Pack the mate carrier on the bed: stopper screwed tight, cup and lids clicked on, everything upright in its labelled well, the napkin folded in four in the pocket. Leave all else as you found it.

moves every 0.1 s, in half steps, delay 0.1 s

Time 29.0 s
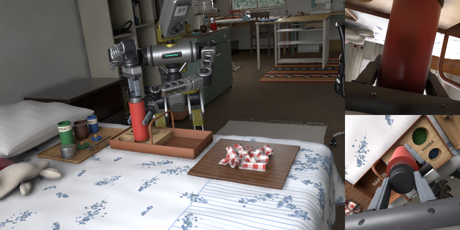C518 R452597636500600500458500591044e427557702 L449629630458541419589500454070e537600704

R500500500500614500500
R500500500499612502500
R500500500499612502500e498496504
R500500500500612500500
R500500500500612500500
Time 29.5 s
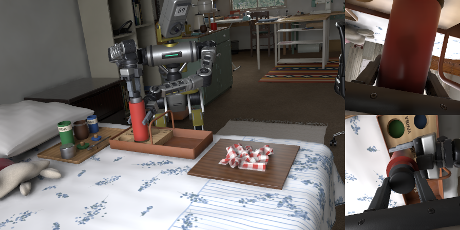C518 R452597636500600500568500573044e427557702 L449629630458541419589500453070e537600704

R500500500500614500500e499496502
R500500500499614502500
R500500500500612500500
R500500500500612500500
R500500500500614500500e498494504
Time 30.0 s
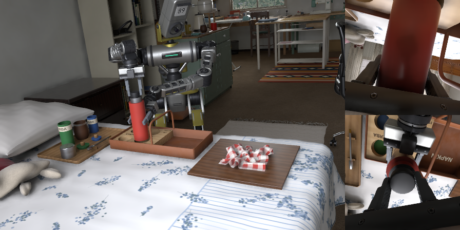C518 R452597635500600500599500485044e427556702 L449629630458541419589500454070e537600704

R500500500500614500500
R500500500500612500500
R500500500500612500500
R500500500500612500500
R499500502500612500500e497494501
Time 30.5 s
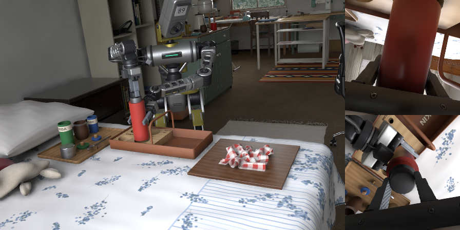C518 R452597635500600500533500406044e427556702 L449629630458541419589500454070e537600704

R500500500500614500500
R500500500500614500500
R500500500499612502500
R500500500499604502500e501490503
R500500500500564500500
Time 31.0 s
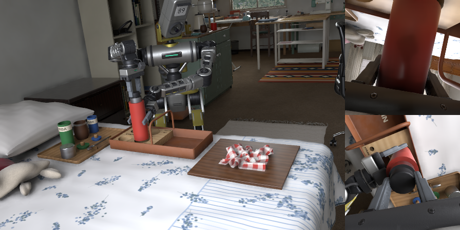C518 R452598636500600500433500425044e427556702 L448629630458541419589500453070e537600704

R500500500500522500500
hold
hold
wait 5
R499502502500502500517
hold
